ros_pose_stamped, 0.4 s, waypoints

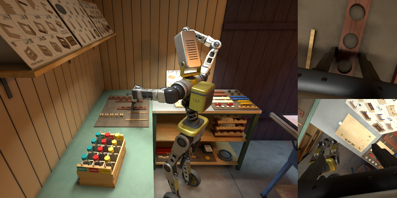R 301 -355 506, 0 0 -100, 0 -100 0, 110. L 581 71 26, 23 19 -95, 64 -77 0, 57. Base. Camera -455 1037 826, 58 -68 -45, -76 -65 0
right_pose: {position: {x: 0.3008, y: -0.3553, z: 0.5057}, orientation: {x: 1.000, y: 0.000, z: 0.000, w: 0.001}}
right_gripper: {position: 0.1100}
left_pose: {position: {x: 0.5815, y: 0.0714, z: 0.0263}, orientation: {x: -0.930, y: -0.337, z: -0.140, w: 0.053}}
left_gripper: {position: 0.0569}
base: {forward: 0.0000, left: 0.0000, turn_left: 0.000}

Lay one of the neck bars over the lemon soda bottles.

right_pose: {position: {x: 0.3007, y: -0.3552, z: 0.5058}, orientation: {x: 1.000, y: 0.000, z: 0.000, w: 0.001}}
left_pose: {position: {x: 0.5814, y: 0.0715, z: 0.0233}, orientation: {x: -0.931, y: -0.333, z: -0.143, w: 0.049}}
